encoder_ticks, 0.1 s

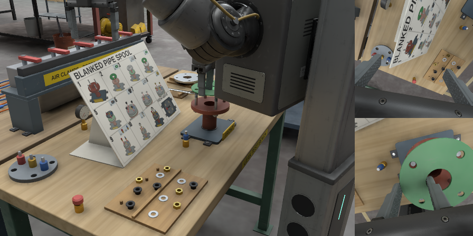R joints 115 -13 -101 127 -62 10 34, 283 35 164, 0 0 -100, 28 -96 0, 44. L joints 149 42 -127 118 -77 39 -83, 425 329 356, -1 0 -100, -87 -50 1, 110. Torso joints 735. Base. Camera -389 804 541, 65 -63 -42, -69 -72 0
3358,1900,903,3492,1340,2162,2430,44,3744,2527,599,3395,1171,2496,1098,110,735,0,0,2048

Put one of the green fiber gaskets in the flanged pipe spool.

3354,1898,899,3493,1340,2156,2431,34,3743,2526,600,3394,1171,2496,1099,110,735,0,0,2048
